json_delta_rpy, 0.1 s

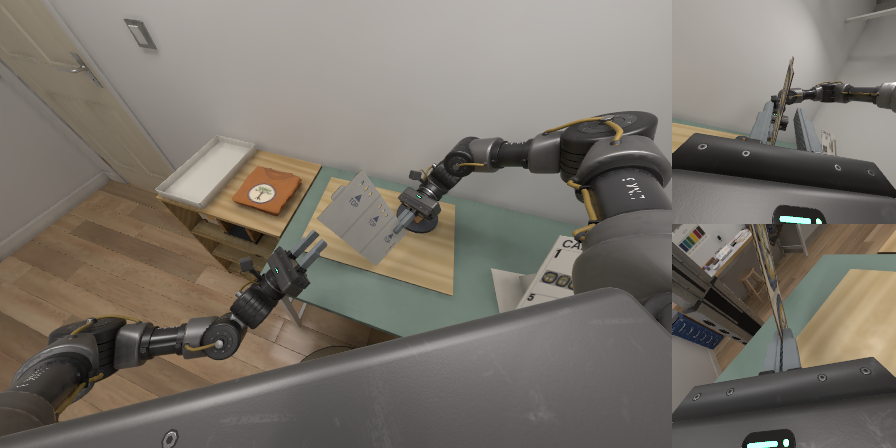R 444 -263 153, -43 78 -45, 90 34 -26, 1. L 391 -29 252, 43 -80 41, -90 -33 29, 30. Base. Camera 121 -15 688, 57 -12 -81, -21 -98 0

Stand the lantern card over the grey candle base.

{"right": {"grip": 0.00}, "left": {"position": {"x": 4.2, "y": -9.1, "z": 4.2}, "rotation": {"roll": 0.0, "pitch": 0.0, "yaw": -0.5}, "grip": 0.15}}
